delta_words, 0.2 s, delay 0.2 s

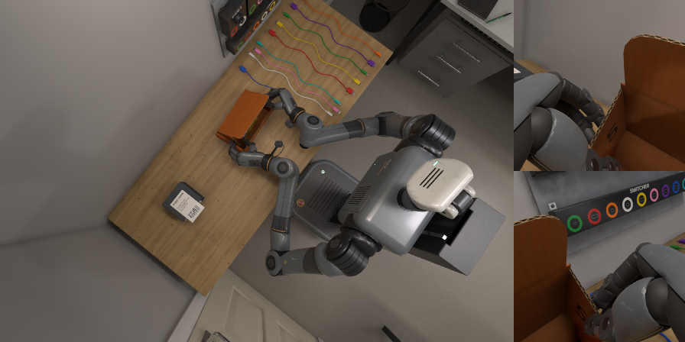R 36 1131 372, -81 57 14, 5 -18 98, 0, tips 17 37 124, 24 57 127, 6 51 124, -12 45 120. L -68 1135 202, -40 59 70, 91 19 36, 28, tips 17 -24 124, 26 -72 125, 6 -65 124, -14 -63 121. Base. Camera 2068, 0 100 8, 100 0 0

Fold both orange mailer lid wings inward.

R left 1 down 3 near 1 ccw 1 tipright 1 close 1t500517494i498482494m500499499r500500500 L right 9 up 23 near 44 tipnear 6 cw 2 tipright 3 open 3t500501500i500501500m500495501r499493500 B500500500
